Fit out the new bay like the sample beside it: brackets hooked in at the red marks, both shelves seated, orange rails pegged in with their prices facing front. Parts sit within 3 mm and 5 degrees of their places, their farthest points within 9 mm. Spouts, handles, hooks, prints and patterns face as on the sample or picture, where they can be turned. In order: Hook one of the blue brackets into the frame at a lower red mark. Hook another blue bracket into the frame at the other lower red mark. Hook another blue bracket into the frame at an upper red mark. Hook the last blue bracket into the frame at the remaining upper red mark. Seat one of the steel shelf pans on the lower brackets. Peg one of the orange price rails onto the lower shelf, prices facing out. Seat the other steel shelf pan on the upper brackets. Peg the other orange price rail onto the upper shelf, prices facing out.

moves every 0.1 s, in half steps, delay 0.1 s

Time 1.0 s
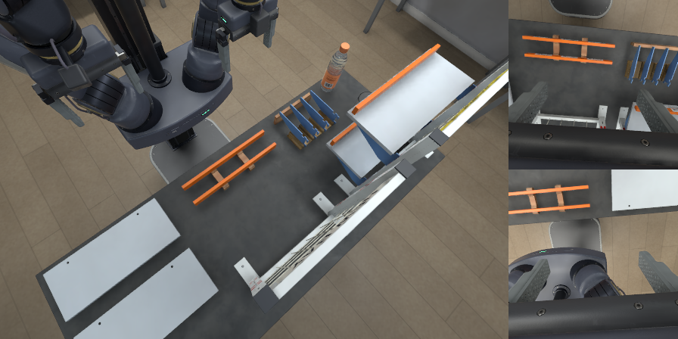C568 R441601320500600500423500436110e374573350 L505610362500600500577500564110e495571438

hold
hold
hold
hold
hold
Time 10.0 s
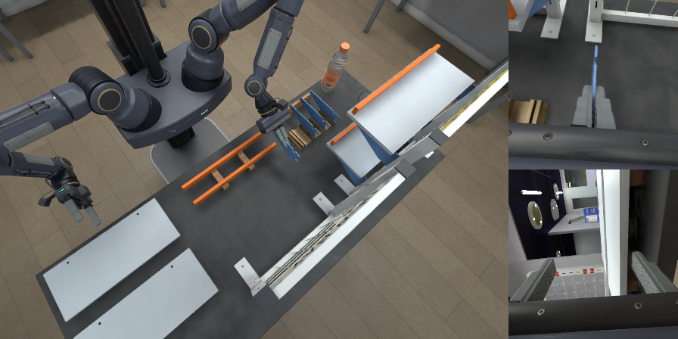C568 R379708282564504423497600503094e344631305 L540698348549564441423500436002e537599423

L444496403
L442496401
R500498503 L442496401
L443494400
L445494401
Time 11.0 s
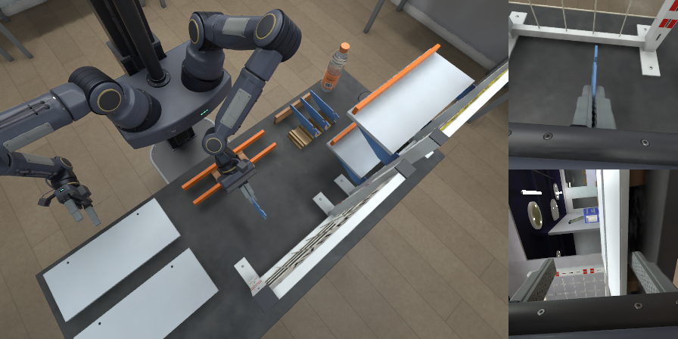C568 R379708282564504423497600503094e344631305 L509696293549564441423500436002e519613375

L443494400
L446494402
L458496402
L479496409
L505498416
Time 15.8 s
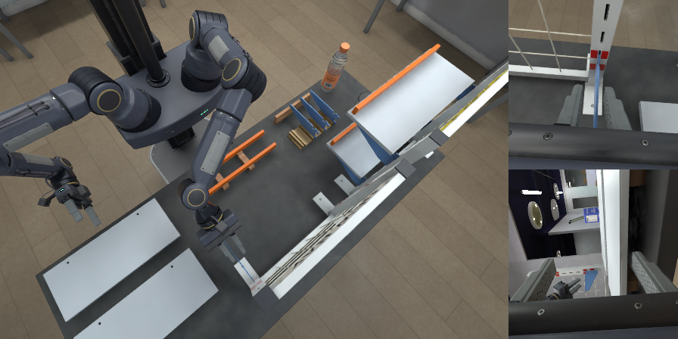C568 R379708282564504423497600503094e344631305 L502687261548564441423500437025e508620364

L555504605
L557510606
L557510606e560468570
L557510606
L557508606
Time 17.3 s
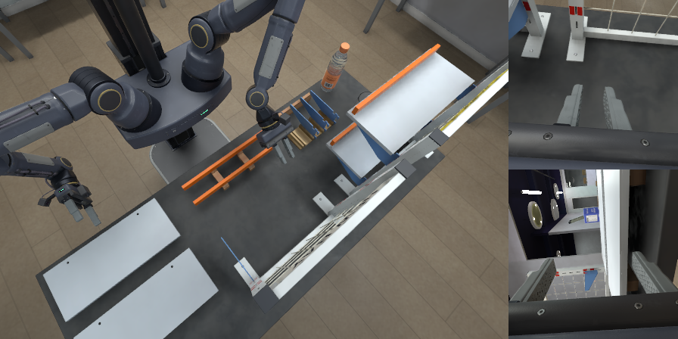C568 R379708282564504423497600503094e344631305 L542692336548564441423500437025e535598421

L555508602
L555508605
L555508605
L552506602
L555508605
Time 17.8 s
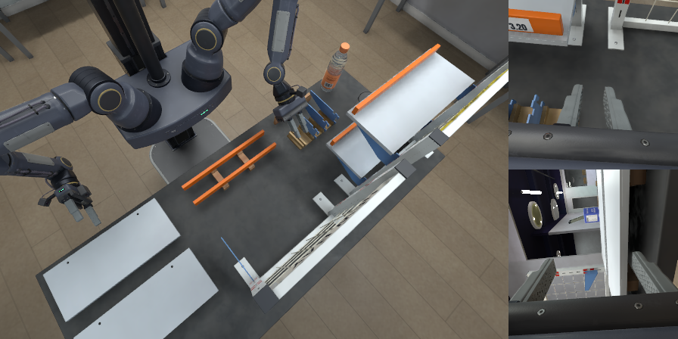C568 R379708282564504423497600503094e344631305 L558695365548565441423500437025e531594449

L544514599
L524524588
L502530565
L493528543
L491516519499500499500
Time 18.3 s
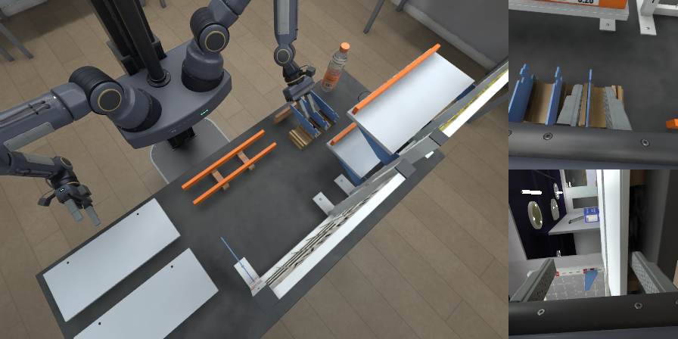C568 R379708282564504423497600503094e344631305 L564700386548565441423500437025e529599467

L495506509
hold
hold
hold
L500508500
L501518499
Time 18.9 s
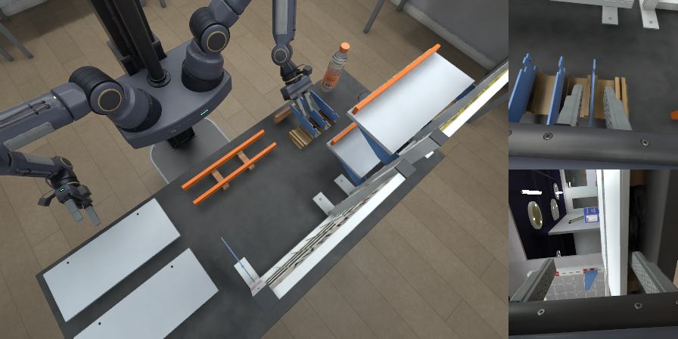C568 R379708282564504423497600503094e344631305 L563701388549564441423500437025e529600468

L504530493
L507538490
L510544490
L508542491
L507532493
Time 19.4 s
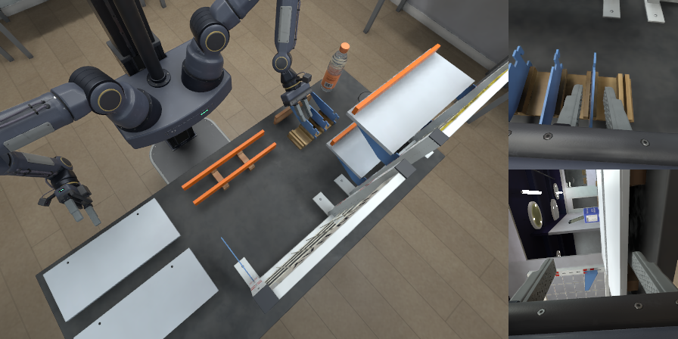C568 R380708282564504423497600503094e344631305 L565711386549564441423500437025e538611467

L503524494
L501512499
hold
hold
L499498501500500500475
hold
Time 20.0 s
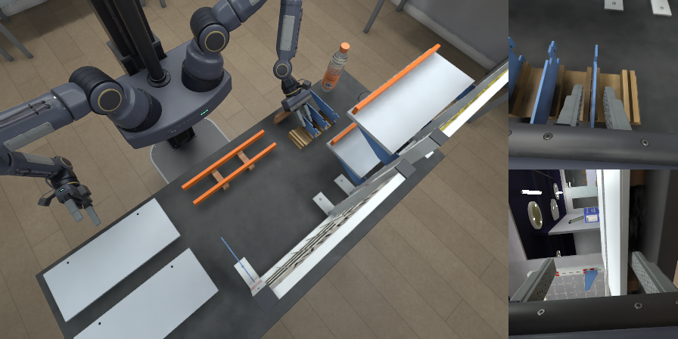C568 R379708282564504423497600503094e344631305 L566715385549564441423500437025e540615466

hold
hold
hold
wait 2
L500488500
L500470500
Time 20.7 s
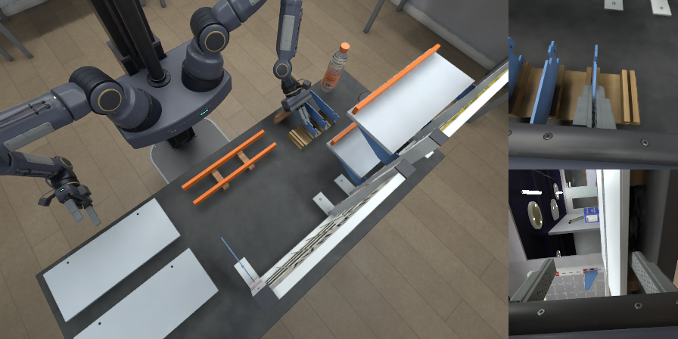C568 R379708282564504423497600503094e344631305 L566715385549564441423500437002e540614466

L499444499
L493426493
L475428468
L457442438
L448464412
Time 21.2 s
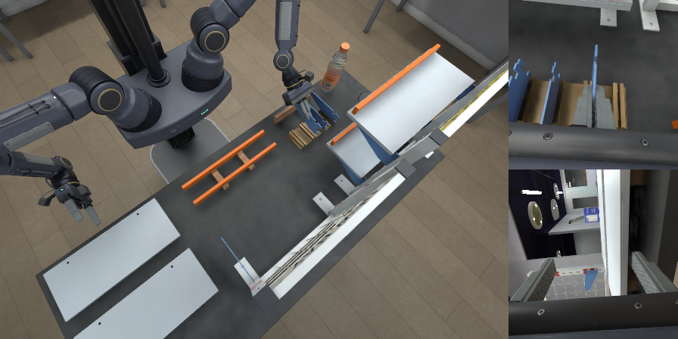C568 R379708282564504423497600503094e344631305 L564702382549564441423500436002e532601463

L449480402
L462488395
L483492390
L507494388
L525496389
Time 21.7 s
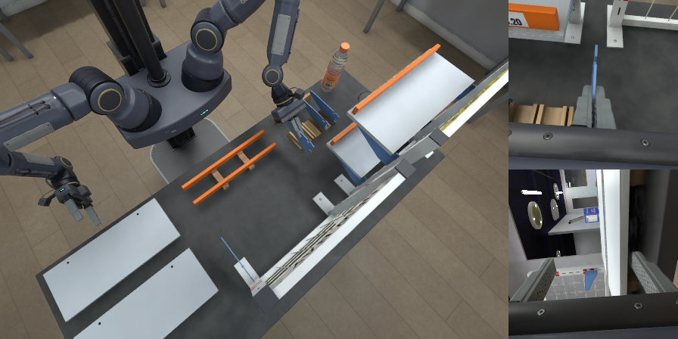C568 R379708282564504423497600503094e344631305 L554696353549564441423500436002e538599435

L538498393
L542498394
L545500403
L546500414
L546500425500500500500
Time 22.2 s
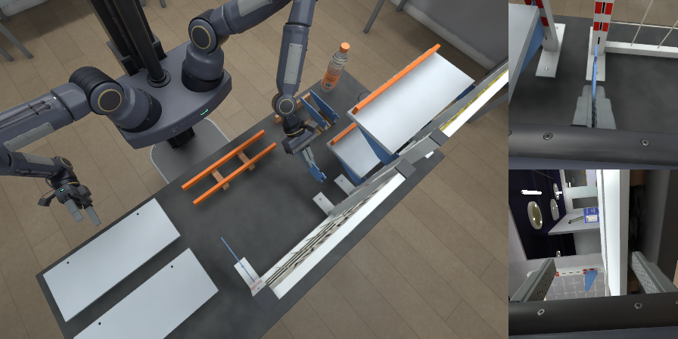C568 R379708282564504423497600503094e344631305 L563696329549564441423500436002e540604420

L544500439
L537500458
L526500475
L514500488
hold
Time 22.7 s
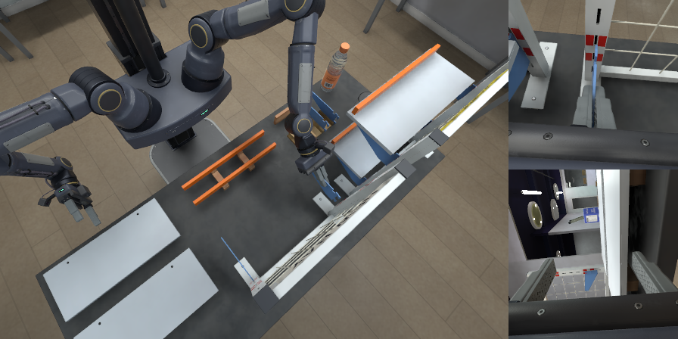C568 R379708282564504423497600503094e344631305 L573697314549565441423500436002e540609408

hold
hold
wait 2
L500498506
hold
hold
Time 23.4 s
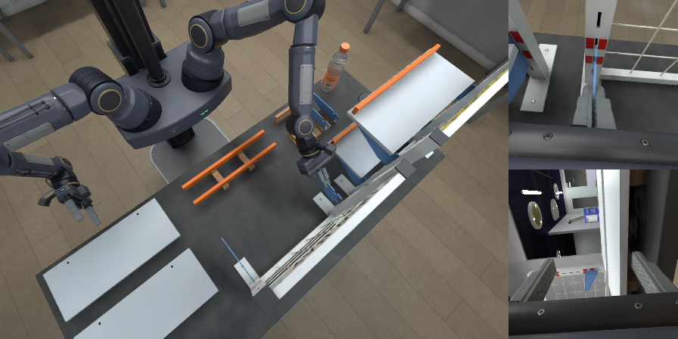C568 R379708282564504423497600503094e344631305 L573697313549565441423500436002e540609408

hold
L503496500
L504496498
L504496496499500501500
L504498496
L501498496
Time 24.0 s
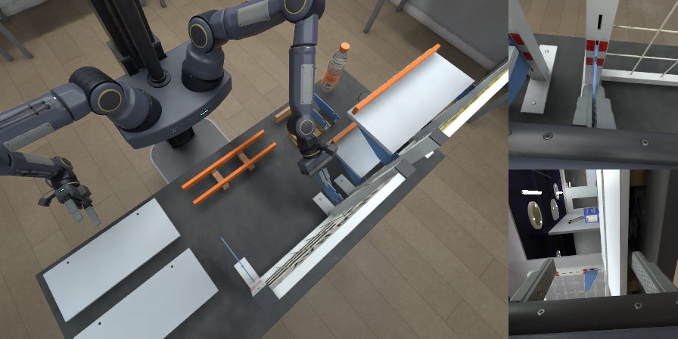C568 R379708282564504423497600503094e344631305 L574697313548565441423500436002e540609408

L498498496
L503498494
L507498493
L508498491
L507498493
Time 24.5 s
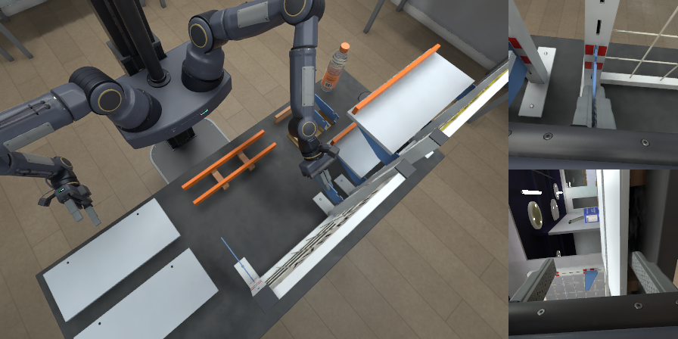C568 R379708282564504423497600503094e344631305 L575697311548565441423500436002e540609406

L507502496
L503506500
L500512503
L500514503
L499510504
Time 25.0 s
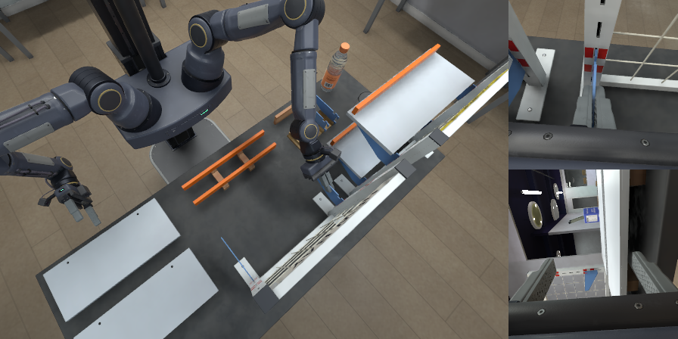C568 R379708282564504423497600503094e344631305 L576699310548565441423499436002e541612405

L497502506
hold
hold
L499500504500500500523
hold
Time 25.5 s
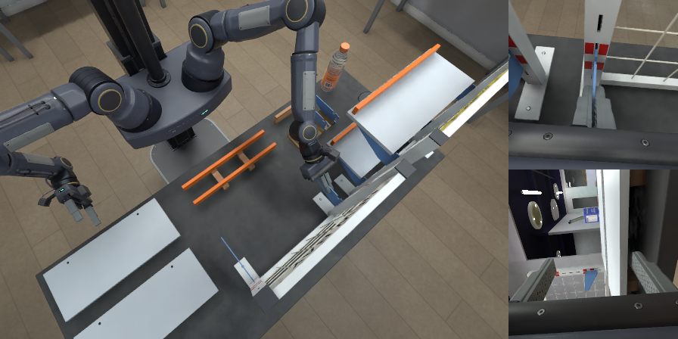C568 R379708282564504423497600503094e344631305 L576700310548564441423499436002e541612405

hold
hold
hold
L499498501
L499496501
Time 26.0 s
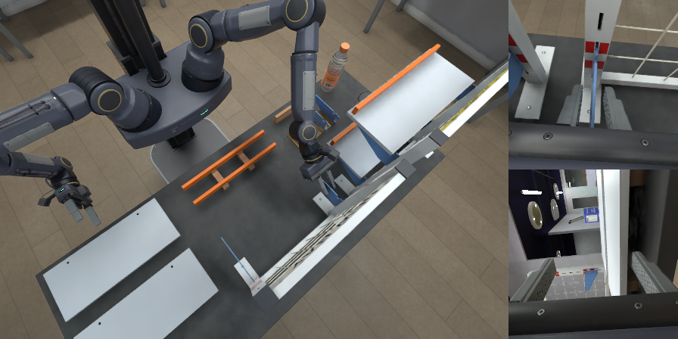C568 R379708282564504423497600503094e344631305 L576700310548564441423499436025e541612405

L496488507
L492476512
L486452520
L480436530
L469438553
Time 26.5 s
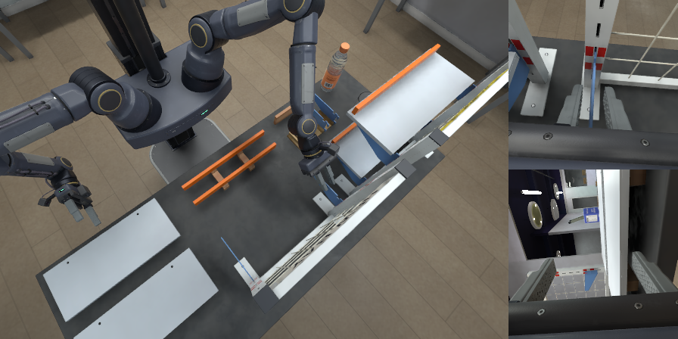C568 R379708282564504423497600503094e344631305 L574693313548564441423500436025e539608408

L461452576
L459472596
L460486603
L465496610
L473500613
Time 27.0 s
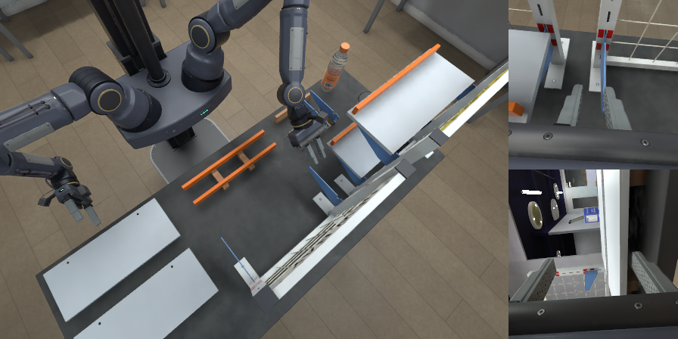C568 R379708282564504423497600503094e344631305 L563684337549564441423500436025e532593429

L490506615
L506514613
L523522610
L536526608
L543528606
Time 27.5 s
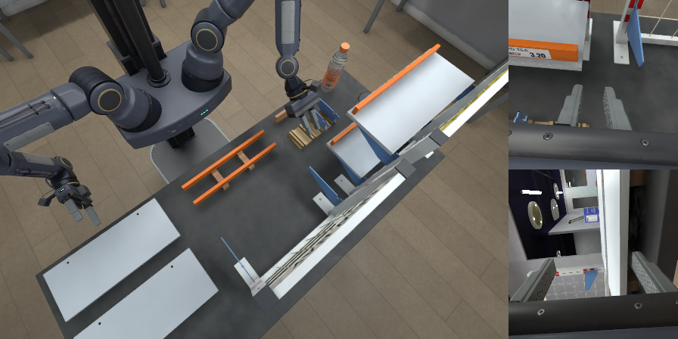C568 R379708282564504423497600503094e344631305 L565687362548564441423500436025e529591446

L545530603
L547530605
L542530601
L527536591
L509542578
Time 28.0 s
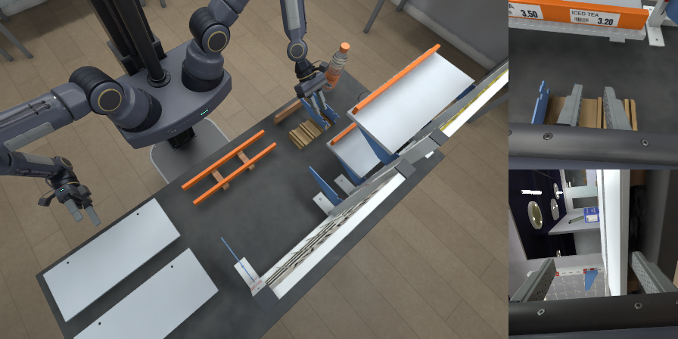C568 R379708282564504423497600503094e344631305 L576696390548564441423499437025e526601473

L494536553
L488524530
L490512513
hold
hold
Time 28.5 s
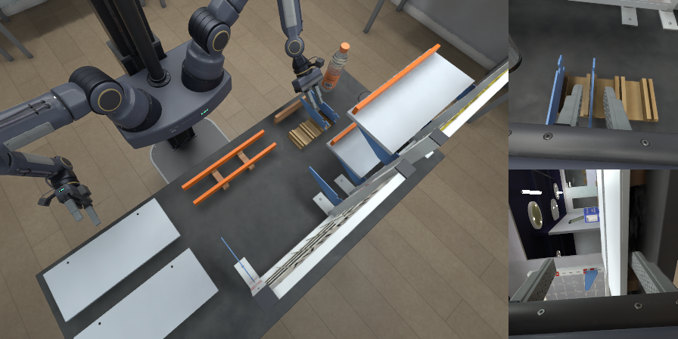C568 R379708282564504423497600503094e344631305 L574702397548564441423499437025e525607482

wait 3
L499500499
hold
L499498501499500499500
L499498501
hold
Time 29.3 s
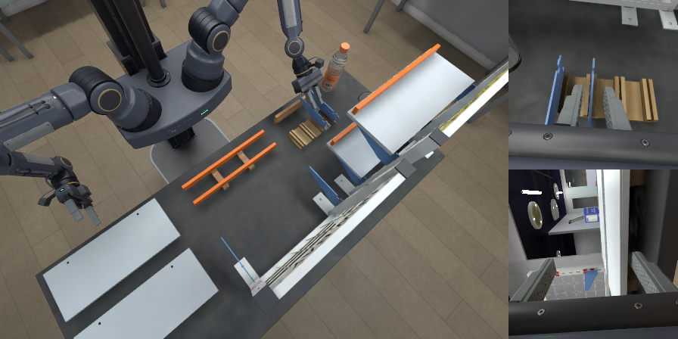C568 R379708282564504423497600503094e344631305 L574702397549564440423500436025e525608482

L500500500
L501508499
L503516497
L505528494503500500500
L508538491
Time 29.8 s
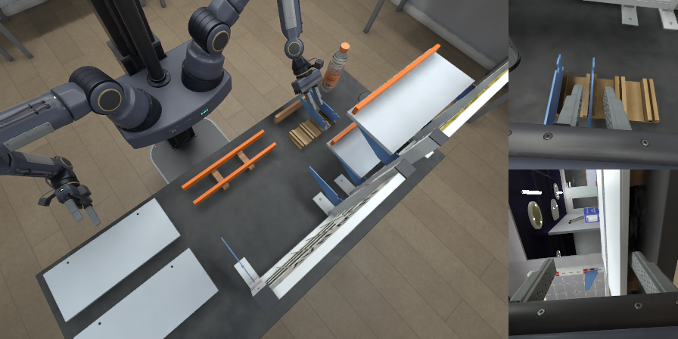C568 R379708282564504423497600503094e344631305 L575704396549564440423500436025e528610481

L510544490e536536488
L508542491e532538492
L507532493e524530492
L503522494e515522495
L501510499e507512498
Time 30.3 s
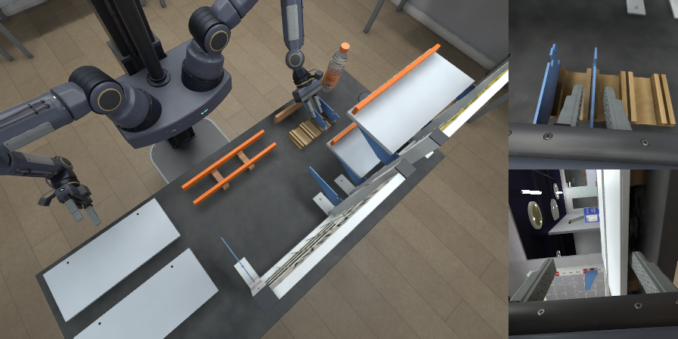C568 R380708282564504423497600503094e344631305 L577714394549564441423500437025e534618479

Le503504500
hold
L499498501500500500474
hold
hold
hold
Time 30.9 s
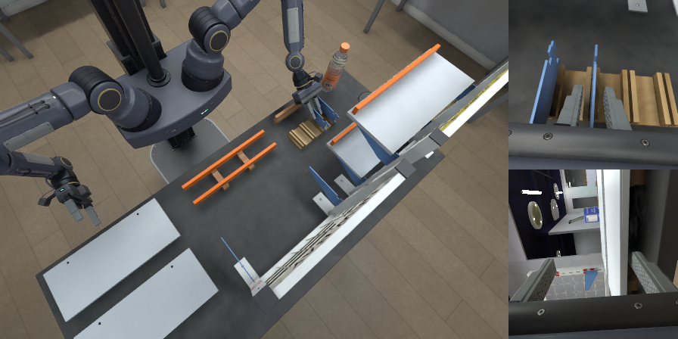C568 R379708282564504423497600503094e344631305 L577715394549564441423500436019e535619479

hold
hold
L500498500
L500488500
L500472500
L497444500
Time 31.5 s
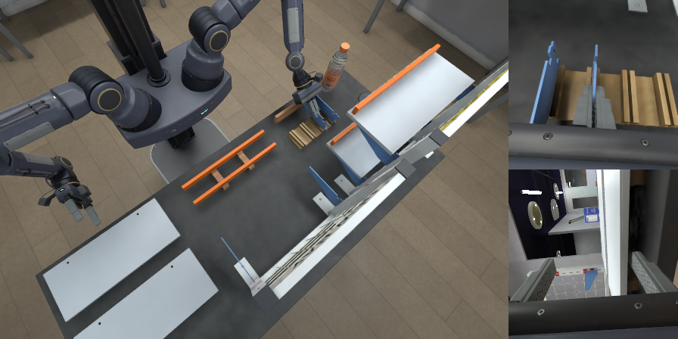C568 R380708282564504423497600503094e344631305 L577714394549565441423500436002e535618479

L494424495
L477418475
L458426452
L440440432e480428428
L433450423e485438420
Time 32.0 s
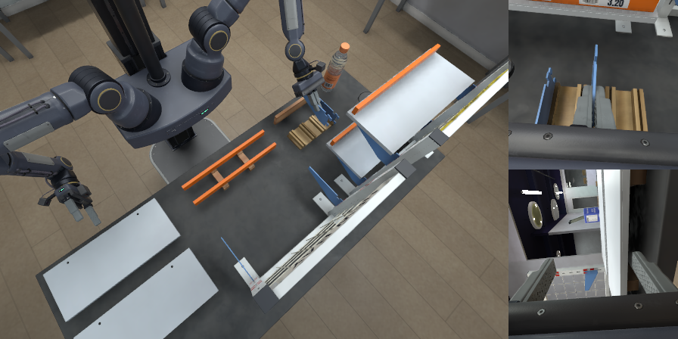C568 R379708282564504423497600503094e344631305 L573697389549565441423500436002e527601472

L428454419e484446418
L430456420e484454424
L428456419e482462428
L430456417e485470434
L431458416e491480437
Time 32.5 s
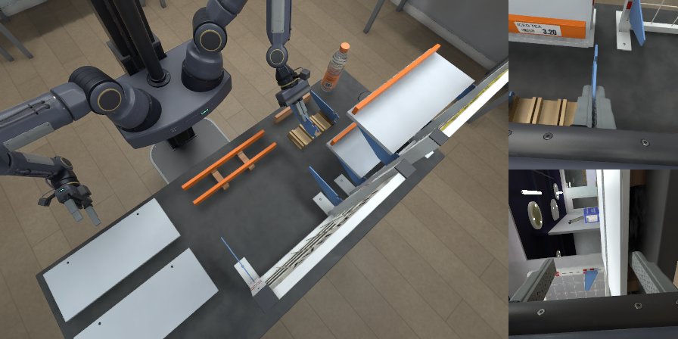C568 R379708282564504423497600503094e344631305 L553684366549564441423501436002e522586449

L434460413e498488438
L435462411
L438462408497500500500
L439462407
L442464407
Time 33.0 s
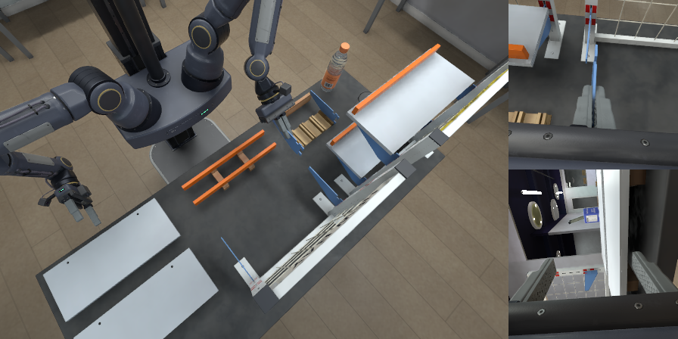C568 R379708282564504423497600503094e344631305 L538675345549564441423500436002e523585435

L444466408
L444466405
L445466404
L445466404
L445466407
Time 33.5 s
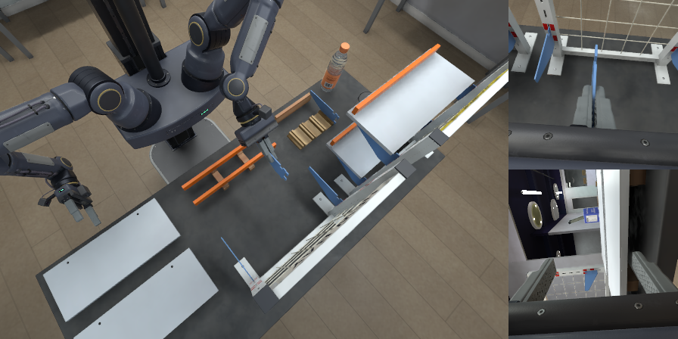C568 R379708282564504423497600503094e344631305 L522666317549564441423500436002e523589410

L445464407
L445464404e478528416
L448466407e474530417
L448466407e465530420
L447466408
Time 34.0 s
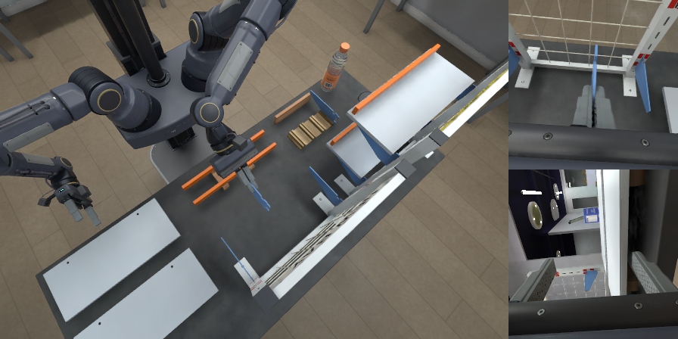C568 R379708282564504423497600503094e344631305 L509659295549564441423500436002e519595393

L445466407
L449466408
L461468405
L481476410
L503484418
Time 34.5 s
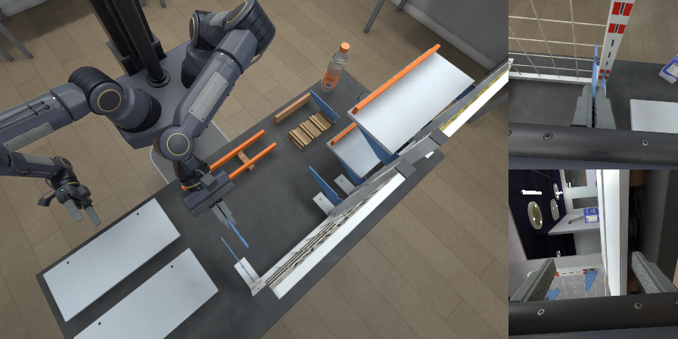C568 R379708282564504423497600503094e344631305 L496651270549564441423500436002e505603373

L525492433
L533496451
L526498470
L514498488
hold
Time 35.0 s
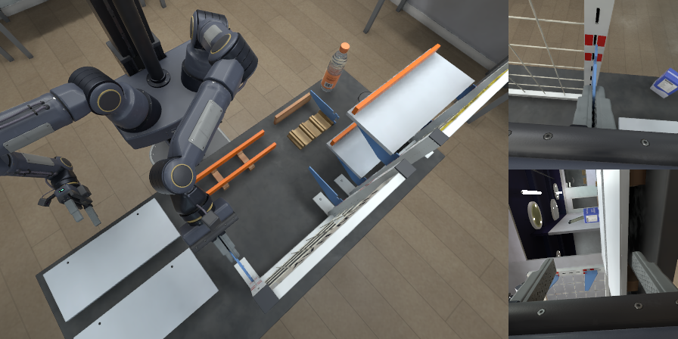C568 R379708282564504423497600503094e344631305 L500650254549564441423500436002e496613363

L503496503500500500500
hold
hold
hold
hold
L500498506
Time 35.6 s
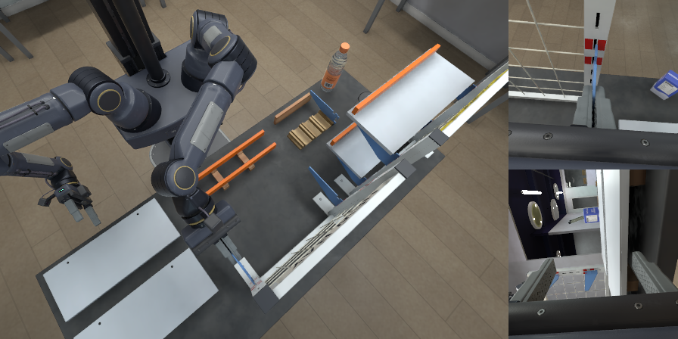C568 R379708282564504423497600503094e344631305 L501649253549564441423500436002e496613362

L502496507
hold
hold
L500498503
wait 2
L503496503
L504496501
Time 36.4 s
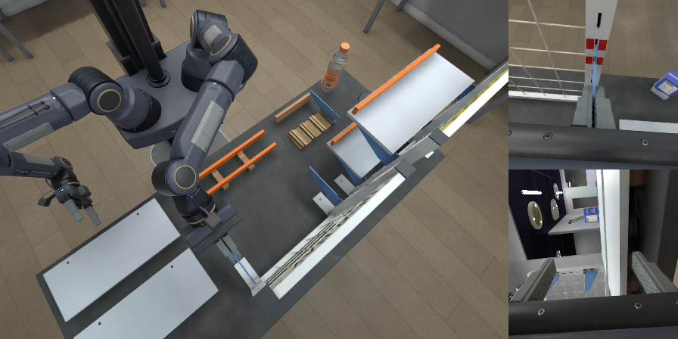C568 R379708282564504423497600503094e344631305 L501649253549564441423500436002e497613363

L506496500
L503498497
L498498496
L498498496
L506498497
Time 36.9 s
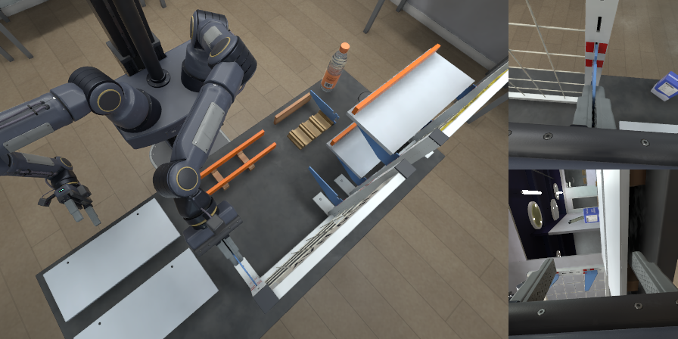C568 R379708282564504423497600503094e344631305 L502649252549564441423500436002e495614362

L511498494499502501500
L515498490
L517500488
L517504488
L518510490
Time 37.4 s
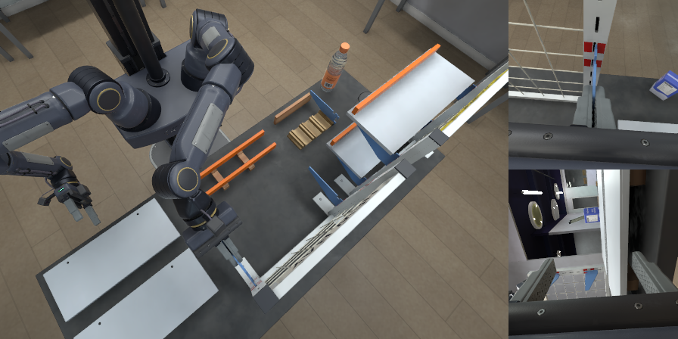C568 R379708283564504423498600503094e344631305 L501649252548565442423500436002e495615361

L518518490
L517522491
L517516494
hold
hold
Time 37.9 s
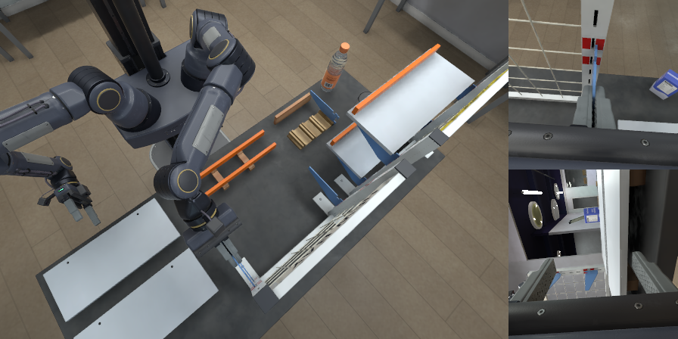C568 R379708282564504423498600503094e344631305 L501651252548565441422500437002e496616361

hold
L517498494
L517492494
L517486494
L515484495
L513486501
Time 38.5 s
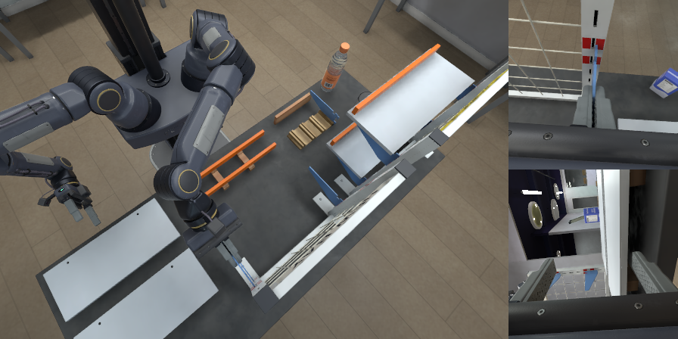C568 R379708282564504423497600503094e344631305 L501651252547566442422500437002e496616361

L507490507496498496500
L502496513
L495496517
hold
hold
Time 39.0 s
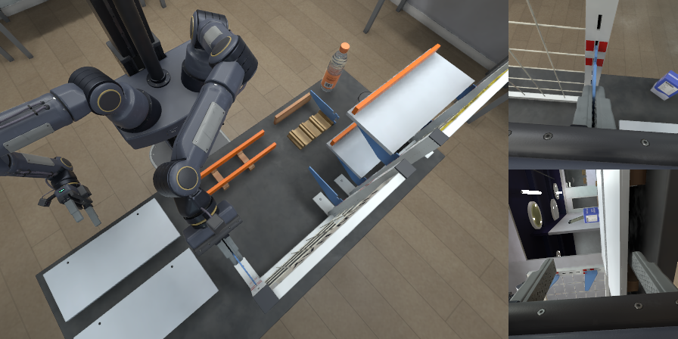C568 R380708282564504423497600503094e344631305 L501649253549564441423500436002e497613363

hold
hold
L499498504
hold
L500496500
L503496497
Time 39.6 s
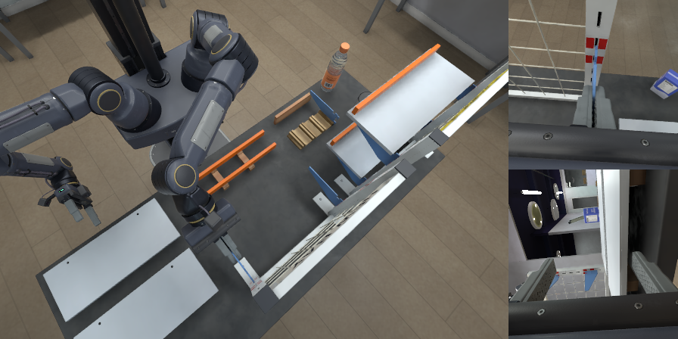C568 R379708282564504423497600503094e344631305 L501649254549565441423500436002e497613363

L504496496
L506498497
L506498500
L506498503
L508498500
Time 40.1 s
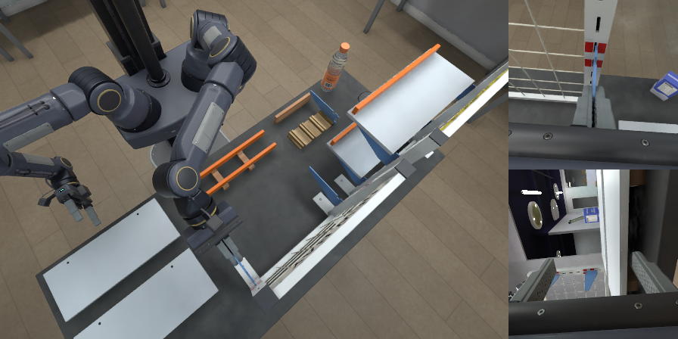C568 R379708282564504423497600503094e344631305 L502649252549565441423500436002e496614362

L508498494
L508498491
L507498493
L503502497
L501506501
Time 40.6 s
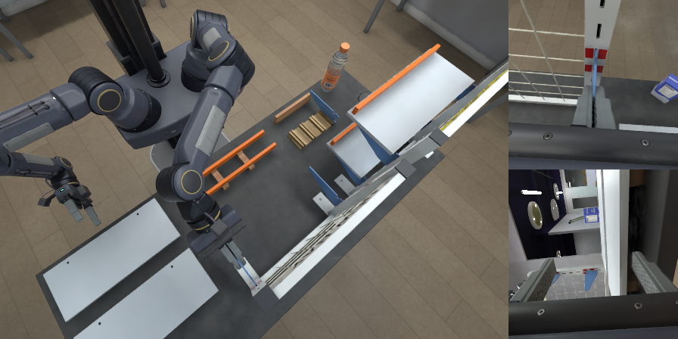C568 R379708282564504423497600503094e344631305 L504649250549565441423500436002e495616361

L500510503
L499512504
L497510506
L496504507
hold
